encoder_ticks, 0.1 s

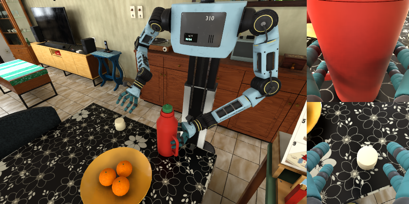R joints -40 45 -13 129 -25 -57 171, 362 -327 157, 70 -27 -66, -40 -92 -4, 80, tips 19 -48 131, 19 49 131, -19 48 131, -19 -48 131. L joints 3 24 -61 79 -139 -22 -112, 403 -23 93, 70 -69 -18, -71 -71 0, 89, tips 18 52 132, 19 -53 132, -19 -53 132, -19 52 132. Torso joints 840. Base. Camera 895 178 677, -71 -41 -57, -47 88 -4
1597,2561,1905,3519,1767,1403,3990,80,19,-48,131,19,49,131,-19,48,131,-19,-48,131,2079,2326,1359,2945,472,1800,775,89,18,52,132,19,-53,132,-19,-53,132,-19,52,132,840,0,0,2048

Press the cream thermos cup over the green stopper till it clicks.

1617,2471,1930,3370,1721,1538,3941,80,19,-48,131,19,49,131,-19,49,131,-19,-48,131,2079,2326,1358,2945,471,1796,775,74,18,18,130,20,-5,126,-18,-6,126,-18,7,127,840,0,0,2048
